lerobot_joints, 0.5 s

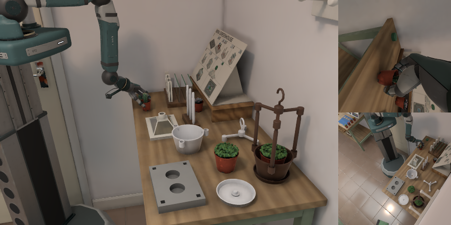R joints -58 81 106 -59 -54, 336 413 47, 63 9 -78, -15 99 0, 45, tips 16 16 124, 21 76 125, 4 76 125. Torso joints 916. Base. Camera 1016 -799 652, -37 82 -43, 92 39 -5
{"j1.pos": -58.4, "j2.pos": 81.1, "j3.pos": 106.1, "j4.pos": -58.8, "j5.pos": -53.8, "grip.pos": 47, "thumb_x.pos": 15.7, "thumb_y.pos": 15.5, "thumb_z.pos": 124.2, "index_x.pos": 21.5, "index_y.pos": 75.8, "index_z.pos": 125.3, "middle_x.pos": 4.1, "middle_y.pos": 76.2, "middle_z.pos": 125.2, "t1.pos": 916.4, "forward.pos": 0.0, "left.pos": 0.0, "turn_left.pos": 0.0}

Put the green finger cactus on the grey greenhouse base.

{"j1.pos": -50.5, "j2.pos": 69.9, "j3.pos": 120.3, "j4.pos": -61.8, "j5.pos": -53.7, "grip.pos": 32, "thumb_x.pos": 16.2, "thumb_y.pos": 26.5, "thumb_z.pos": 122.6, "index_x.pos": 21.2, "index_y.pos": 68.5, "index_z.pos": 124.3, "middle_x.pos": 4.2, "middle_y.pos": 72.1, "middle_z.pos": 124.3, "t1.pos": 916.5, "forward.pos": 0.0, "left.pos": 0.0, "turn_left.pos": 0.0}
